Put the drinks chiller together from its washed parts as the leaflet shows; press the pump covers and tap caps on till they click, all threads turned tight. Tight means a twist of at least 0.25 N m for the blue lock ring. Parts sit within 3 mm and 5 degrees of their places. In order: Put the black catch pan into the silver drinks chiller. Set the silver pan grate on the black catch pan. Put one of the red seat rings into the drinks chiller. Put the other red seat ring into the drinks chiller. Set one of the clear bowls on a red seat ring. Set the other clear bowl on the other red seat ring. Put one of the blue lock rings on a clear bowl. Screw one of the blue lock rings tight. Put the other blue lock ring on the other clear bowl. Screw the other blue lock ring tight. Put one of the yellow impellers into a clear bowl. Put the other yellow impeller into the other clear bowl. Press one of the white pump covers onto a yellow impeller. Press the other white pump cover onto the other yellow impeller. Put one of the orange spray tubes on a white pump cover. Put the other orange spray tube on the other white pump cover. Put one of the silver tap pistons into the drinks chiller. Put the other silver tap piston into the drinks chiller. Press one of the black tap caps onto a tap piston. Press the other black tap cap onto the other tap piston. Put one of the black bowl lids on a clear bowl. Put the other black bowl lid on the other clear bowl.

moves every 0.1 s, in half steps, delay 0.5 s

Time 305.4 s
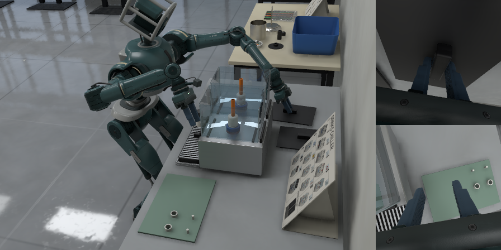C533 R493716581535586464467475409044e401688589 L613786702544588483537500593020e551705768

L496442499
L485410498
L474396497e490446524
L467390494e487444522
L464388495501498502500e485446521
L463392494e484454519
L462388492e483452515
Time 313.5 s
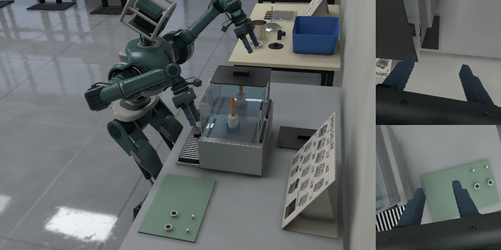C533 R493716581535586464467475409044e401688589 L565692694540589478547500588075e533663778

L517500533
L507500511
L502500499500500500500
hold
hold
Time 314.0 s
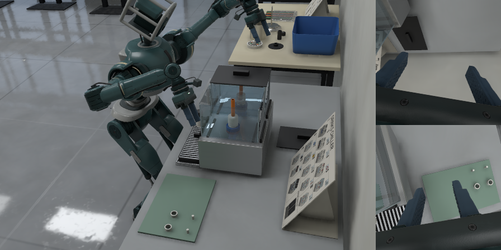C533 R493716581535587464467475409044e401688589 L580693723535590473560500580092e532676799

hold
B500500494
B500500484
B499500472
B499499461
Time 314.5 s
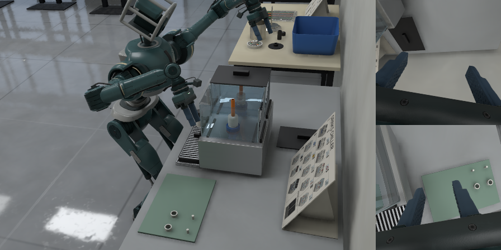C533 R493716581535586464467475409044e401688589 L582693727535590473562500578092e532678801

B499499451
R499500498 B499499442
B498499434
B498499428
B498499423
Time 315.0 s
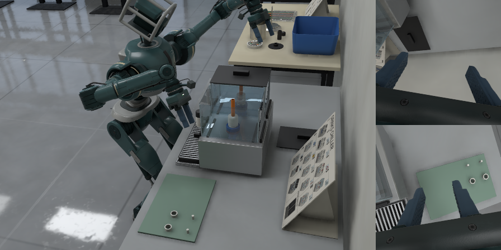C533 R485716578533587462461475411044e396688591 L583693719533590471566500575092e535678797

B498499420
B498499419
B498499420
B498499423
B498499427
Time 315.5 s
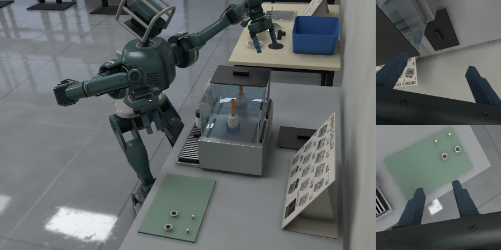C533 R450716570523586455442475422044e368688602 L578693684526590464582500557092e549678773

B499499433
B499499440
B499499448
B499499459
B499499469
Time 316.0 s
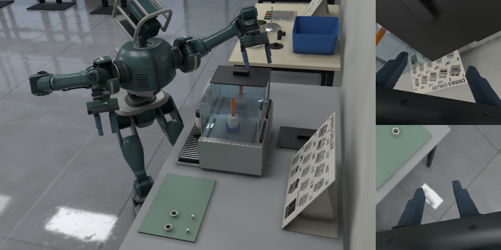C533 R405716572509586451422476442044e336688626 L561693644514590458595500531092e559678737

B499500480
hold
hold
hold
hold
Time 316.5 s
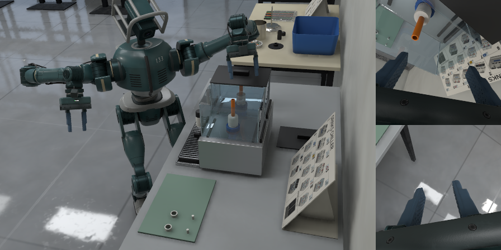C533 R377716580500586450412476458044e318688648 L543693621506590456599499513092e559678710

hold
E508500
E532500
E564500
E591500
E601500
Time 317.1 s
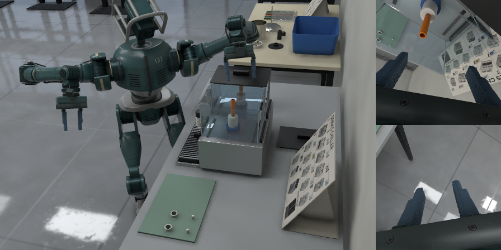C533 R373716581498586450411475461044e316688653 L541693619505590456599500510092e558678706

E588500
E558500
hold
hold
hold
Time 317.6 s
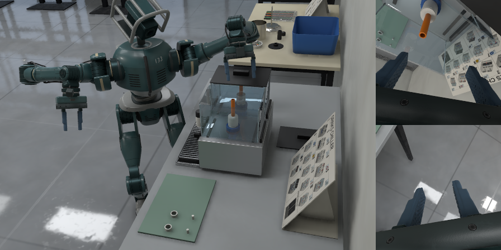C533 R373716581498586450411475461044e316688653 L541693619505590456599500510092e558678706

hold
hold
hold
L524504497500502500500
L550508493500506500500
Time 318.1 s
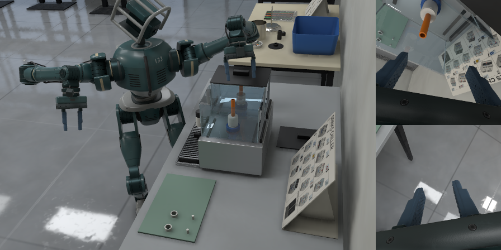C533 R373716581498586450411475461044e316688653 L541693619505590456599500510092e558678706

L582514492501510502500
L605516495503514501500
L616520502502514499500
L618520510502514499500
L615522519502514499500e506512506
L606528524500514500500
L591544527500512500500
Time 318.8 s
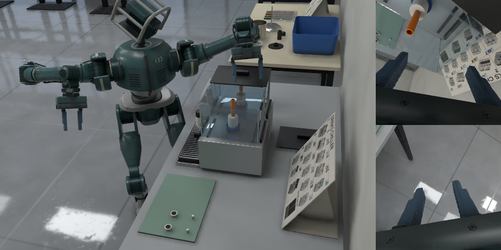C533 R373716581498586450411475461044e316688653 L550694618503590456600500506092e560681707

L577568526502512499500
L562588525501510497500
L556598527499508498500
L555606530500508500500
L554606531503508501500
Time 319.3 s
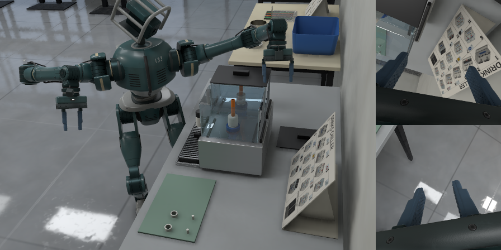C533 R373716581498586450411475461044e316688653 L580700621497590458600500493092e562686708

L552606532502506499500
L551606534500506500500
L551606537500508500500
L548606536500508500500
L545606536500506500500
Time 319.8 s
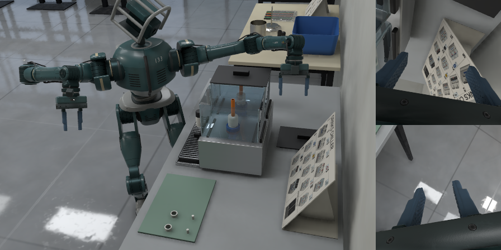C533 R373716581498586450411475461044e316688653 L598723629493591458599500483092e565696713

L539602533500506500500e498520489
L526586524e501516486
L513564513e500510488
L505534504e500506493
L501512502e501502497
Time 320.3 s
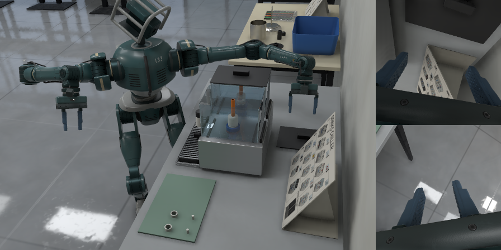C533 R373716581498586450411475461044e316688653 L611752638490591460597500476092e567705716

Le502500499
hold
hold
L501520497500502500500
L503540498
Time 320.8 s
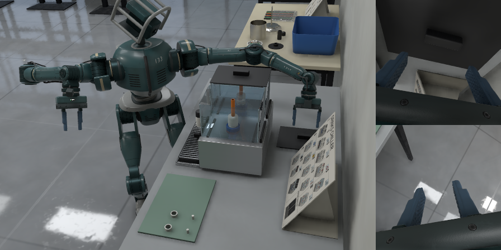C533 R373716581498586450411475461044e316688653 L617771644489591461596500474092e567708713

L503556498
L502560499
L500550500
L501536502
L500518500
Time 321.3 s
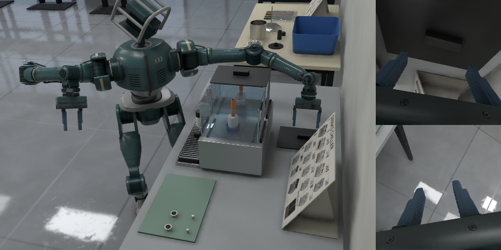C533 R373716581498586450411475461044e316688653 L617772644489591460596500474092e566709712

hold
hold
L500500500500502500460
L500500500500502500460
L500500500500500500460
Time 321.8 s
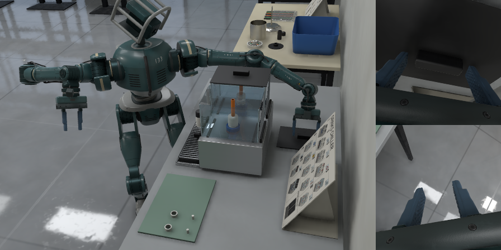C533 R373716581498586450411475461044e316688653 L618786644489591461596500473092e566714708

L500500500500498500460
L500500500500500500460
L500500500500500500490
L500500500500500500490
L500500500500500500490
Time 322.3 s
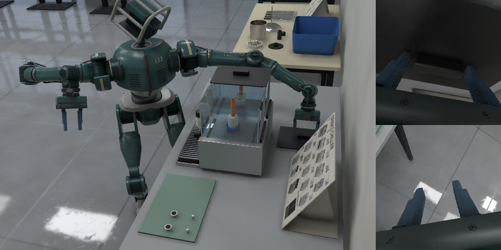C533 R373716581498586450411475461044e316688653 L618786643488591461596500472082e566714707

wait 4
L500474500
L499444498
L495412499500500500500
L489394497
L486384497
L484384493
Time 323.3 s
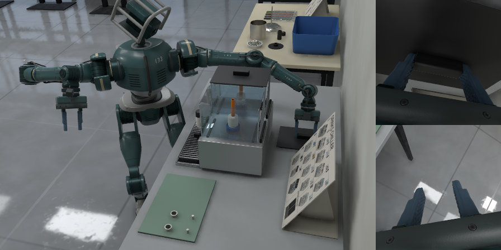C533 R373716581498586450411475461044e316688653 L618786643489591461596500472070e566714707

L482386494
L482388494
L482388494
L482388494
L484388493e490458483
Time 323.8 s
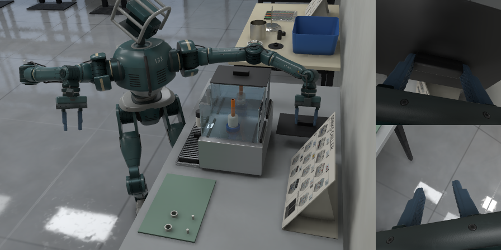C533 R373716581498586450411475461044e316688653 L616765643489591461596500472070e567707714

L484388493
L481386493
L481390493
L479396492
L468406489
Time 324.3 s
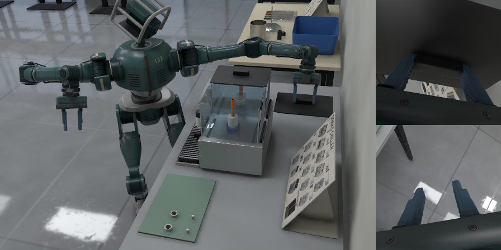C533 R373716581498587450411475461044e316688653 L611735641488591461596500472070e566700715

L446428481498500501500
L426448475
L410464471498502501500
L400470467497502502500e504498521
L395478466e502496515
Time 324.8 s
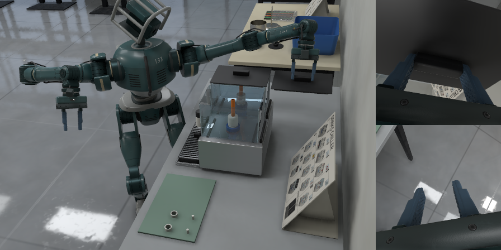C533 R373716581498586450411475461044e316688653 L607706640488591461596501472070e562687706

L394484464498500504500e500496507
L393492462498502504500e499500498
L393496462498502504500e497496495
L391500463e495492491
L392500465e492488486
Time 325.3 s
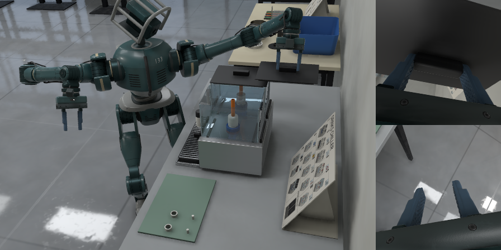C533 R373716581498587450411475461044e316688653 L590694634488591460596501472070e561683709

L391502463498502504500e490486480
L396504463e488484477
L405510467e488486477
L421518473498500501500e490492480
L447532483e499504491
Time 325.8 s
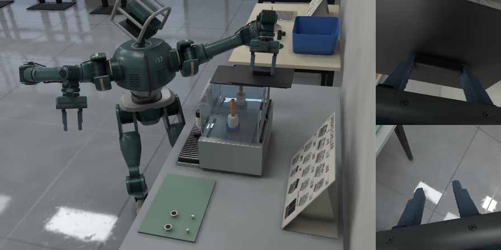C533 R373716581498587450411475461044e316688653 L559691623486590458596502472070e561682708

L473540491e505512501
L491528496
hold
L500500500
L503500501498500501500
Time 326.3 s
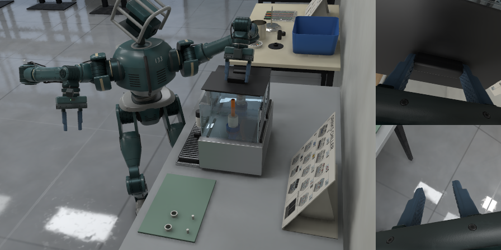C533 R373716581498587450411475461044e316688653 L535692614484589457596503471070e558678702

hold
L500498500
hold
hold
L503508501499500503500
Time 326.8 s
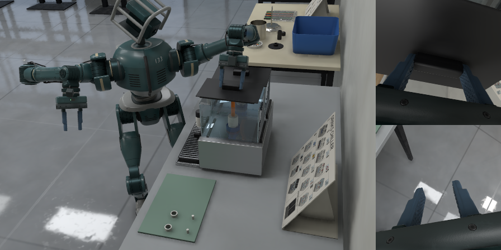C533 R373716581498587450411475461044e316688653 L530699613484589457596503471070e558680702

L504516500500500504500
L503520501
L501516502
L505508504
L510502505
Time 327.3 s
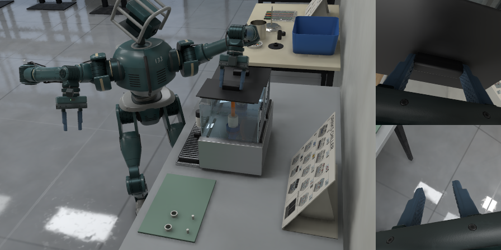C533 R373716581498587450411475461044e316688653 L530699612484588456596503471070e558680702

L511498507
L510500505
L507504503502500496500
L505510501505500492500
L503514501506500491500
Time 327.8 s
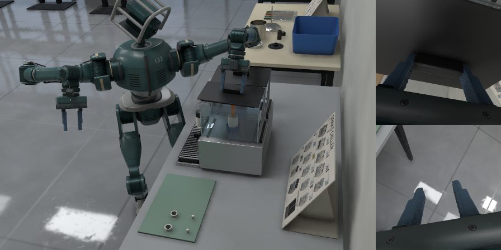C533 R373716581498587450411475461044e316688653 L531703613482588456596505471070e560683704

L503514501506500491500
L500512500506502494500
L496508498502502496500
hold
L497502499
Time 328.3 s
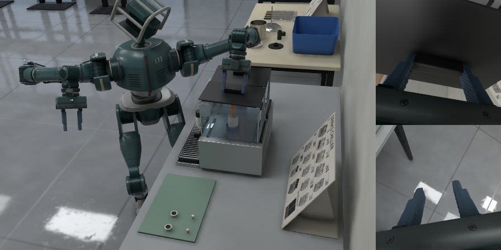C533 R373716581498587450411475461044e316688653 L532704613483589457596504471070e560683704

hold
hold
L500498500500500500500
hold
hold
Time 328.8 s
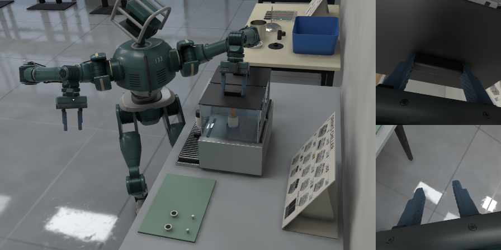C533 R373716581498586450411475461044e316688653 L532706613488591460596500472070e559682702

hold
L500500500500500500515
L500502500
hold
L500502500501500502500
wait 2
L498480501
L500458500499500498500
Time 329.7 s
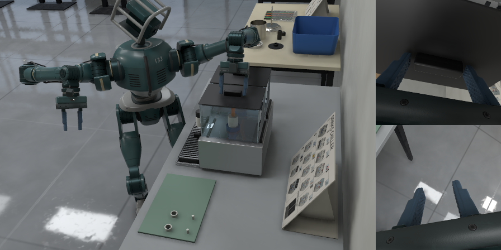C533 R373716581498586450411475461044e316688653 L531706613488591460596500472084e559682702

L508438505498498489500
L519434512497496480500
L531444521495494468500
L543460528493492458500
L540476527494492459500
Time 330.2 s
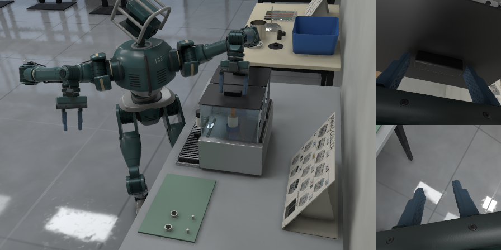C533 R373716581498586450411475461044e316688653 L531704613487591460596501472085e559682702

L530484519495492468500
L518492510
L507498503499498494500e497492507
hold
hold
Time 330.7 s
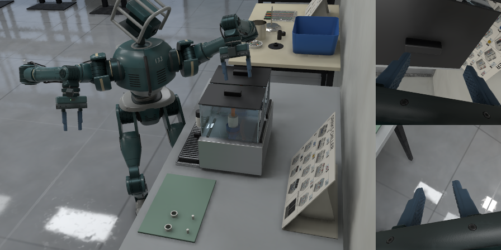C533 R373716581498586450411475461044e316688653 L539690618513589457594475477085e556675703

L498480501
L500458500
L500432500
L500420500
L498426501
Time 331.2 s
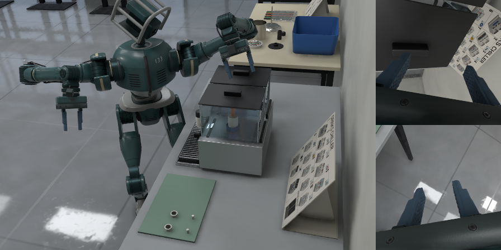C533 R373716581498587450411475461044e316688653 L542689620524586455591465480085e556674706

L498446501
L500472500
hold
hold
hold
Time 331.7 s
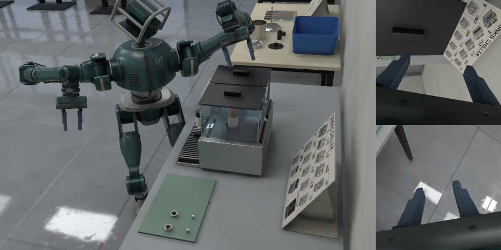C533 R373716581498586450411475461044e316688653 L542674620523586455591465480085e552668703

hold
hold
hold
hold
hold
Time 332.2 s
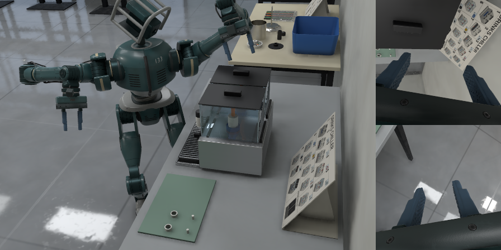C533 R373716581498586450411475461044e316688653 L542669620523586455591465480085e549665702

hold
hold
hold
hold
hold
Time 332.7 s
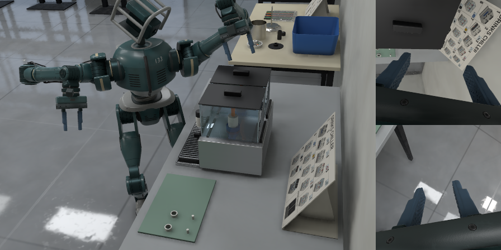C533 R373716581498586450411475461044e316688653 L542669620523586455591465480085e549665702

done
